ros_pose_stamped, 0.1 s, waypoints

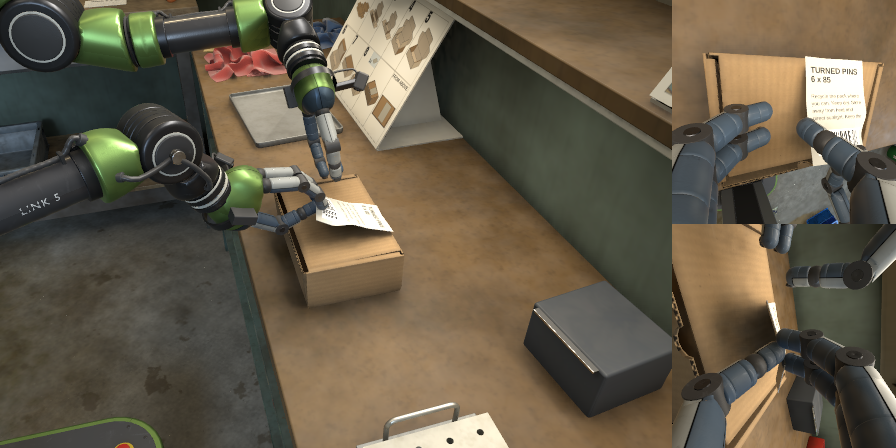R 567 -33 115, 92 19 -34, 35 -5 94, 0, tips 0 -8 144, 12 3 145, -12 5 145. L 614 47 116, 14 -37 -92, -4 -93 37, 20, tips 0 19 146, 12 -18 147, -12 -18 146. Base. Camera 436 -661 554, 20 78 -60, 97 -25 0
right_pose: {position: {x: 0.5672, y: -0.0330, z: 0.1152}, orientation: {x: 0.552, y: 0.603, z: 0.468, w: 0.336}}
right_gripper: {position: 0.0000}
right_thumb: {thumb_x: 0.0000, thumb_y: -0.0080, thumb_z: 0.1436}
right_index: {index_x: 0.0115, index_y: 0.0025, index_z: 0.1448}
right_middle: {middle_x: -0.0115, middle_y: 0.0046, middle_z: 0.1451}
left_pose: {position: {x: 0.6140, y: 0.0471, z: 0.1159}, orientation: {x: 0.979, y: -0.006, z: 0.071, w: 0.189}}
left_gripper: {position: 0.0197}
left_thumb: {thumb_x: 0.0000, thumb_y: 0.0189, thumb_z: 0.1457}
left_index: {index_x: 0.0115, index_y: -0.0178, index_z: 0.1469}
left_middle: {middle_x: -0.0115, middle_y: -0.0181, middle_z: 0.1464}
base: {forward: 0.0000, left: 0.0000, turn_left: 0.000}

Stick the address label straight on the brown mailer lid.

right_pose: {position: {x: 0.5655, y: -0.0318, z: 0.1117}, orientation: {x: 0.590, y: 0.622, z: 0.431, w: 0.282}}
right_gripper: {position: 0.0002}
right_thumb: {thumb_x: 0.0000, thumb_y: 0.0081, thumb_z: 0.1356}
right_index: {index_x: 0.0115, index_y: -0.0154, index_z: 0.1338}
right_middle: {middle_x: -0.0115, middle_y: -0.0124, middle_z: 0.1351}
left_pose: {position: {x: 0.6141, y: 0.0469, z: 0.1160}, orientation: {x: 0.980, y: -0.006, z: 0.077, w: 0.185}}
left_gripper: {position: 0.0193}
left_thumb: {thumb_x: 0.0000, thumb_y: 0.0192, thumb_z: 0.1454}
left_index: {index_x: 0.0115, index_y: -0.0175, index_z: 0.1462}
left_middle: {middle_x: -0.0115, middle_y: -0.0184, middle_z: 0.1465}
base: {forward: 0.0000, left: 0.0002, turn_left: 0.001}
